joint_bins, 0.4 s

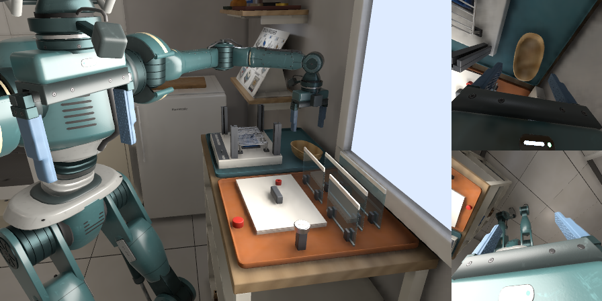R joints 140 52 -110 114 -55 97 -121, 356 -217 341, 0 0 -100, 0 -100 0, 110. L joints 83 84 -85 76 90 -88 -48, 394 597 125, -1 -1 -100, 64 77 -1, 96. Torso joints 395. Base. Camera 683 -456 501, -46 79 -40, 87 49 -2

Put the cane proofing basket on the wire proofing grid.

128 128 128 128 128 128 128 255 118 124 124 123 130 142 126 223 128 128 128 128
